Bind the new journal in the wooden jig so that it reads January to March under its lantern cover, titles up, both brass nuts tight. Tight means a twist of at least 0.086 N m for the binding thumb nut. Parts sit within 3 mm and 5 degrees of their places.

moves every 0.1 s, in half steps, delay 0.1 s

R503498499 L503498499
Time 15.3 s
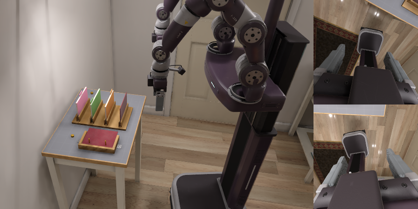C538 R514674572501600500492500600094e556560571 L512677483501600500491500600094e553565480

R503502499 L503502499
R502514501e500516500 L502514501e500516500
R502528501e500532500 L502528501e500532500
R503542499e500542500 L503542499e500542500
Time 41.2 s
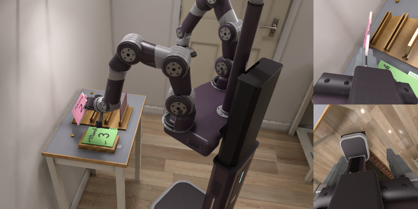C538 R543704592501600500565500576094e571590562 L432714515437556554576559528006e488616480

L540520492482474525500
L539520494482474525500
L539520494482474525500
L538520496482474525500
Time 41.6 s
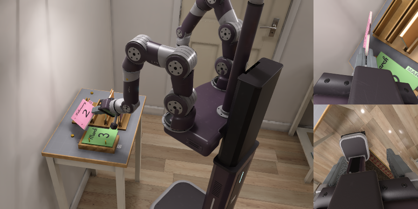C538 R543704592501600500565500576094e571590562 L440719513419549533559575531006e494623492

L538520496480472522500
L538520498480472522500
L538520498482474523500
L538520498482474525500
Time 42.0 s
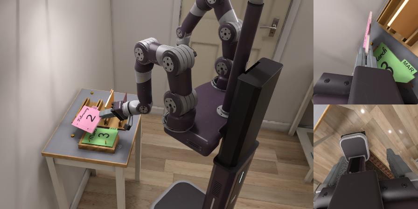C538 R543704592501600500565500576094e571590562 L447723512408539509539587528006e502634509

L536520497480474522500
L535522499480474522500
L533522498481474521500
L529522497482476519500
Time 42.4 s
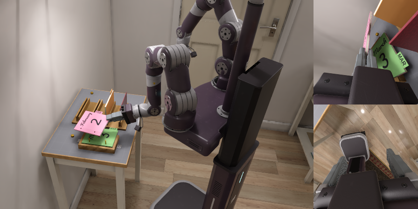C538 R544704592500600500565500576094e571590562 L454728511404523486520596520006e512648521

L526520495485478516500
L521520495488480515500
L517518496489484511500
L512518496490488509500
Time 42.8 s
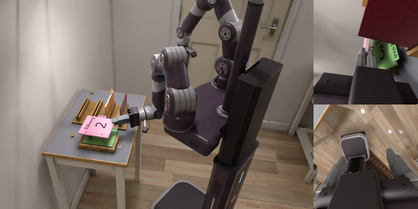C538 R544704592500600500565500576094e571590562 L459732511406509468506599511006e516660526

L510516496493492506500
L506516496496496505500
L504512495499498502500
hold
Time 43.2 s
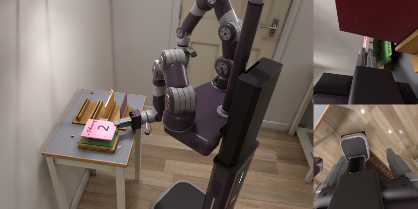C538 R544704592500600500565500576094e571590562 L461736510407504463501600507006e517666527

hold
hold
L500498500499500502500
hold
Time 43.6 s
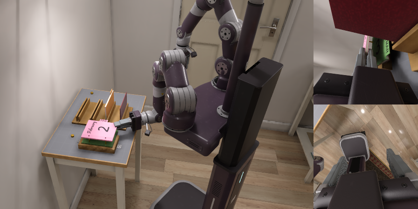C538 R544704592500600499565500576094e571590562 L461736510407504463501600507006e517666528

L501502498
L499504497
L499506497501500503500
L499508497
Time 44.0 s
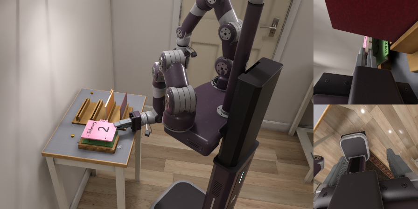C538 R544704592500600499565500576094e571590562 L460737510407503463501600507006e516668528

L501508496
L501506498
L501504498
L501504498
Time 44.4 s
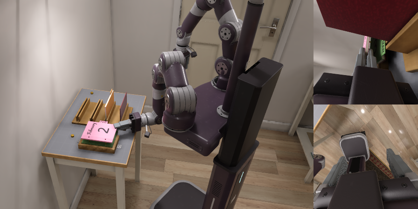C538 R544704592500600499565500576094e571590562 L460739510407503463500600507006e516670528

L501506498503502499500
L501506498504502500500
L501504498506500500500
L501506496506500500500
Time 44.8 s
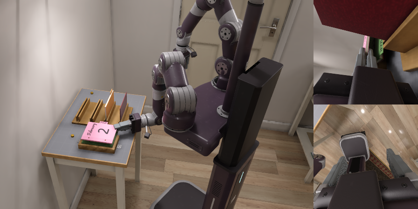C538 R544704592500600499565500576094e571590562 L460740510407503463500600509006e516670527

L500508496507500498500
L501498498500500500500
L500498500503500497500
hold
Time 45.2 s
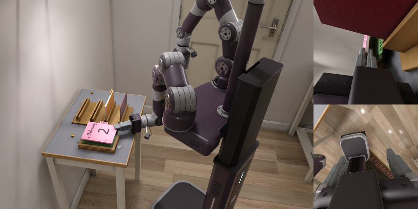C538 R544704592500600499565500576094e571590562 L461740510407503463500600509006e516670527

L501500498
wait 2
L501500498503500499500
L499504497505500498500
L500508496508500497500
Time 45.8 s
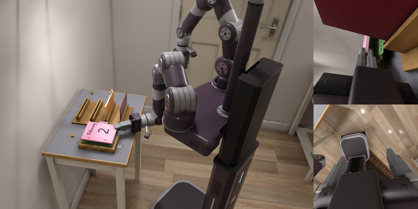C538 R544704592500600499565500576094e571590562 L460740510407504463500600510006e516670527

L498512495510500497500
L498514493510500496500
L499500497500500500500
hold
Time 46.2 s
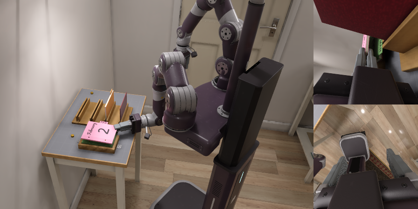C538 R544704592500600499565500576094e571590562 L461741510407502464498600509006e516672527

hold
hold
hold
hold
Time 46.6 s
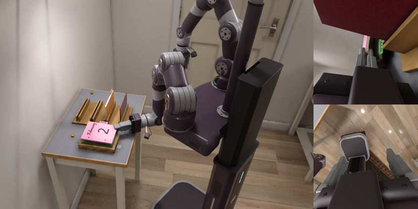C538 R544704592500600499565500576094e571590562 L460740510407502463499600510006e516671527

hold
L501500498
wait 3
L503502497
L503506497
L501506498505500498500
L499502497505500498500
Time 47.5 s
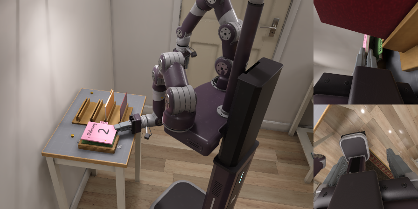C538 R544704592500600499565500576094e571590562 L461741510407503464499599511006e517671527

L500502496505500498500
L500502496505500498500
L500502496503500497500
hold
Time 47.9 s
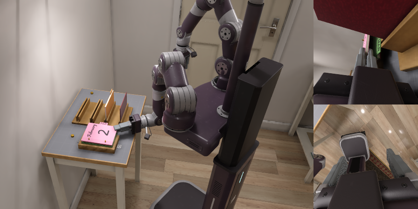C538 R544704592500600499565500576094e571590562 L460742510407507464501599514006e516670527

hold
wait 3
L499500497
hold
L500498496
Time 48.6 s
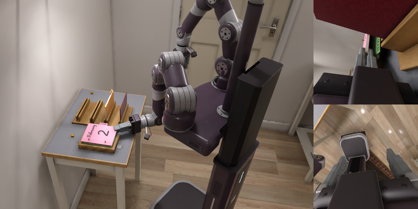C538 R544704592500600499565500576094e571590562 L460742510407507464502599514006e516670527

L500498496
hold
L499500497500500500510
L499500497500500500506
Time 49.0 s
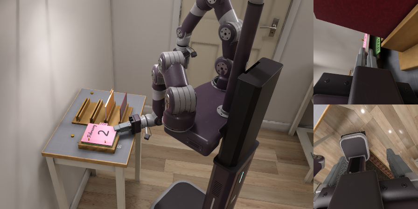C538 R544704592500600499565500576094e571590562 L460742509407507464502599514016e516670527

hold
hold
L505498498
L523496501
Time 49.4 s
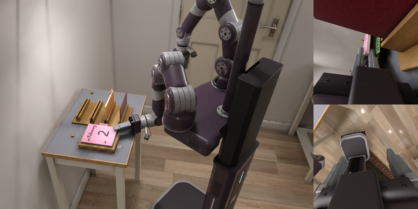C538 R544704592500600499565500576094e571590562 L460742509407507464502599514012e516670527

L539496505
L546496508
L545494507
L536488508504502495500
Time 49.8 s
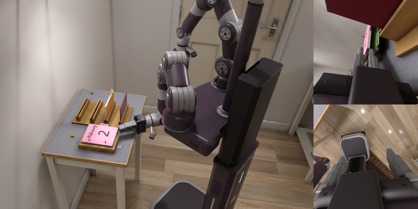C538 R544704592500600499565500576094e571590562 L469741511407507464502599514012e524669529

L523478507508506490521
L512466507511512483500
L505460509513516479500
L496458509516518476500
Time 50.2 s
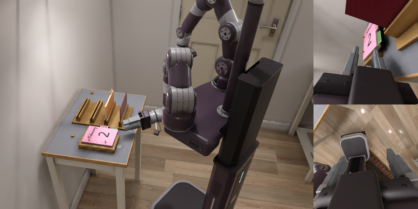C538 R544704592500600499565500576094e571590562 L472736513406520473514597521033e528656527

L488460508517518472500
L481464505517520472500
L476470506517520472500
L473474504519522473500
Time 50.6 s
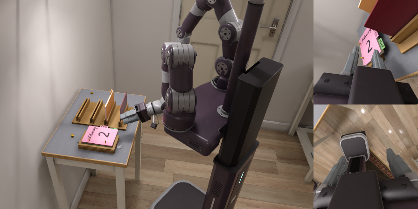C538 R544704592500600499565500576094e571590562 L469728515409541490537588528033e522636519

L470478505518522475500
L471482503518522475500
L470486505520524476500
L471488503520524476500
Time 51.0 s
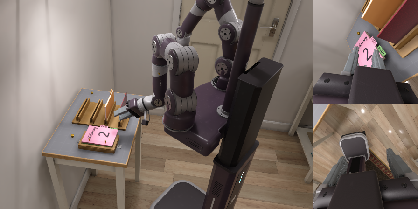C538 R544704592500600499565500576094e571590562 L463725516419557512558575532033e512623505

L473490504520524476500
L474492507520524476500e460470433
Re498498499 L476494506520526476500e457476440
L478494506521526478500e460482443
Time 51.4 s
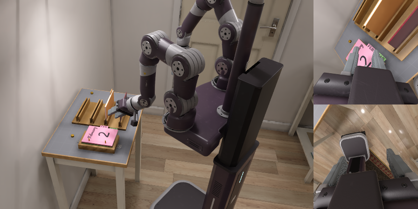C538 R544704592500600499565500576094e571590562 L457724517434567533575559530033e503617491

L481496505521526478500e461490446
Re501500498 L483494506522526477500e454494454
L483496506520526476500
L484498509520526476500
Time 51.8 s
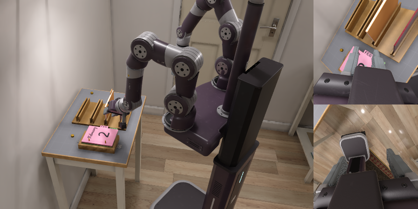C538 R544704592500600499565500576094e571590562 L453723518453570554588541523033e494615481

L486498507521526478500
L488496508521526478500
L492496510522526477500
L494498510522528477500
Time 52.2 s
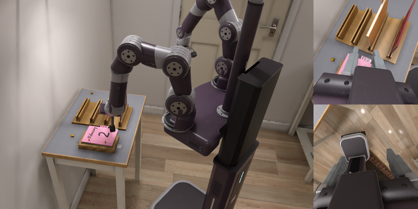C538 R543704592500600499565500576094e571590562 L450723520476567570597523512033e482618476

L494498509521526478500
L495498507521524480500
L497496507518522481500
L499496508517518485500
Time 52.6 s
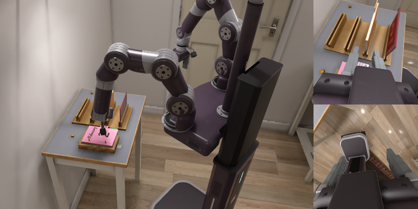C538 R543704592500600500565500576094e571590562 L449722521499558581600507497033e472624472

L498496506513516488500
L498498506511512489500
L497498507507510492500
L499500508507506494500
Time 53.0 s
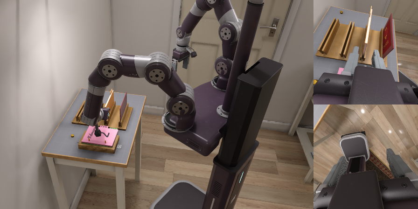C538 R543704592500600500565500576094e571590562 L448722523511551585599500487033e467629471

L498500506503504497500
L499498502503502499500
hold
hold
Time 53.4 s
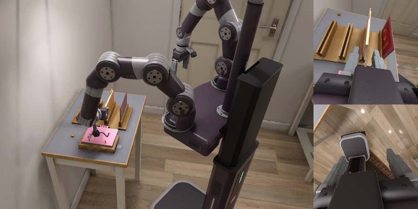C538 R543704592501600500565500576094e571590562 L447722523513549586599498485033e466631471

hold
hold
L502498501
L504498501
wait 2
L505506515500500500495
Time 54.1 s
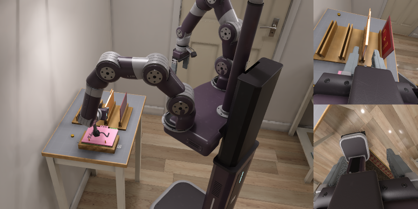C538 R543704592501600500565500576094e571590562 L448722524513549586599498486033e466631471

L507514531499500502500
L509516536
L508514533
L507512526
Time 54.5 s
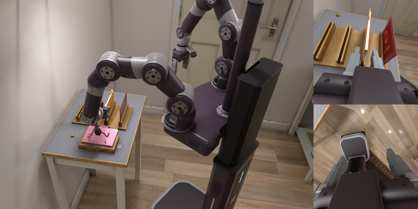C538 R543704592501600500565500576094e571590562 L449726530513550586599499485028e466633476

L505510519498498499500
L506506513
L505502509
L503500503
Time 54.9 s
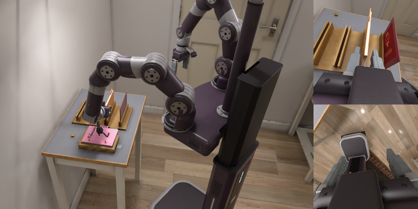C538 R543704592501600500565500576094e571590562 L449728534513550585599498486028e466635479

hold
hold
L502498501499500502472
hold
hold
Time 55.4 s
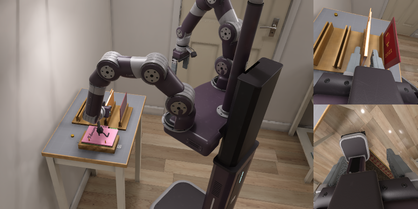C538 R543704592501600500565500576094e571590562 L449728534512551585599499486006e466634479

hold
L501494496
L500476489
L499456480
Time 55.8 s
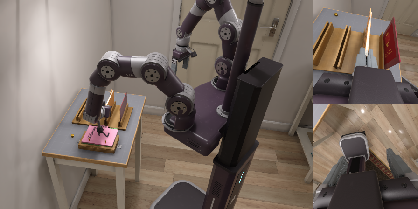C538 R543704592501600499565500576094e571590562 L449726533512551585599499486006e467633479

L499446476
L498444473502500501500
L498446473501498503500
L499452476499494508500
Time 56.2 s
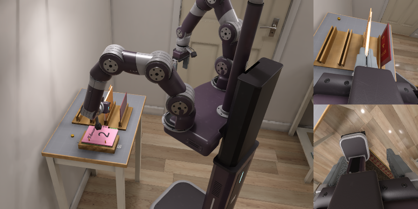C538 R543704592501600499565500576094e571590562 L448715528511551585599500487006e470623474

L499464480494486515500
L501474481491480522500
L503484482488476525500
L505488483486474525500
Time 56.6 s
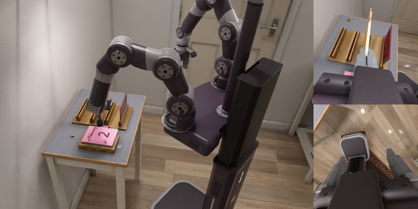C538 R543704592501600500565500576094e571590562 L448710524492556582599514500006e479614473

L507490483484474524500
L507492483483474526500
L507496483482474525500
L508498484482476523500
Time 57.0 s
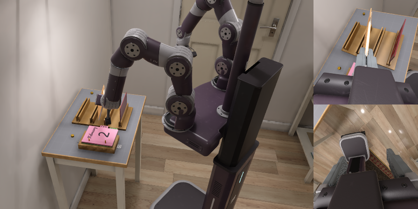C538 R543704592501600500565500576094e571590562 L449709520466562571593533516006e491608475

L508498484482476523500
L508498484482474523500e548494519
L510502485480474522500e534494528
Re500498500 L510504487480474524500e516498541
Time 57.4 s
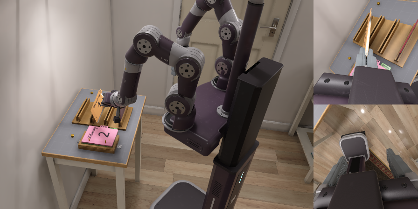C538 R544704592501600500565500576094e571590562 L451709517444563554582550526006e501607479

L510508487478474523500e508506550
L510508487478474523500e514514553
L511510487480474522500e517522556
L511512487480474522500e515530564
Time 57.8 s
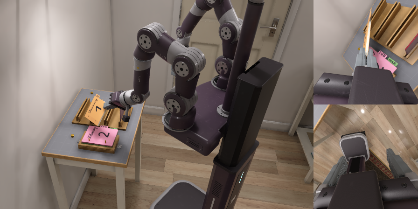C538 R543704592501600500565500576094e571590562 L452711514426559532567567531006e504609489

L513514488478476523500
L513516490478476523500
L513520490480476524500
L514522493479476526500
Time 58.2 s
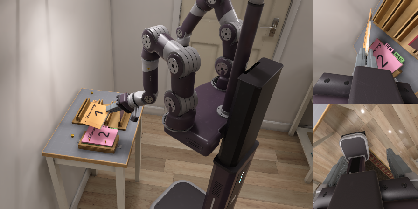C538 R544704592501600500565500576094e572591561 L455715511414550509550582529006e507618504

L516524493479476526500
L515526495480476524500
L516532493482476525500
L516534493482478525500
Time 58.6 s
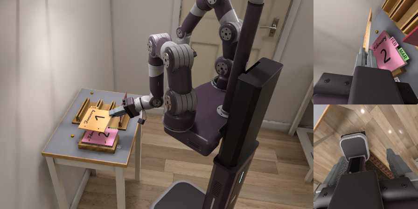C538 R544704592500600500565500576094e572591561 L457721510407533486529593523006e512634519

L515536495482480523500
L512538496483482521500
L512538498486486520500
L510534497487488516500
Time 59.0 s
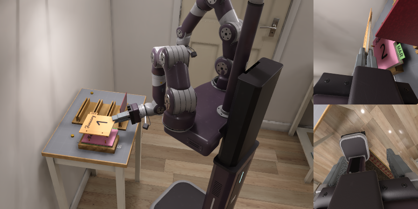C538 R544704592500600500565500576094e572591561 L459729510406514470511599513006e515653528

L507532498490492513500
L505530498492494510500
L504524500495496507500
L503516499498496506500
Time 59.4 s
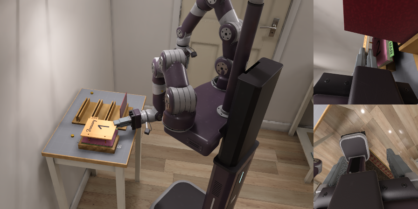C538 R544704592500600500565500576094e572591561 L461735510407505464502600508006e516664530

L501508498
hold
hold
hold
hold
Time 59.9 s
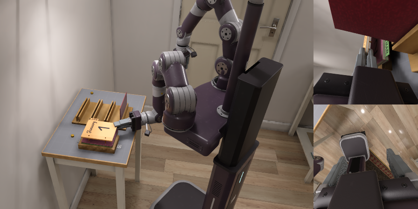C538 R544704592500600499565500576094e572591562 L461736510407504463501600507006e516666530

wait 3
L499500497
L500504496
L500508496499500502500
L500508496
L499506497501502503500
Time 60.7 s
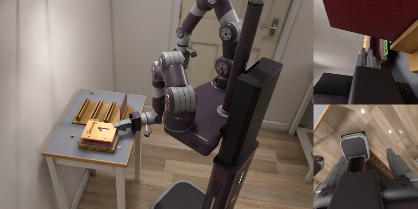C538 R544704592500600499565500576094e572591562 L460738510407503463500600507006e516668530

L501506498
L501506498500500500500
L501504498
L501502498
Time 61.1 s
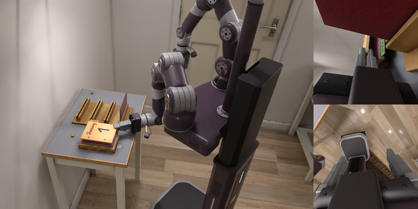C538 R544704592500600499565500576094e572591562 L460739510407503464500600507006e515670530

L501502498504500500500
L501500498506500500500
L501500496506500500500
L501500496504500500500
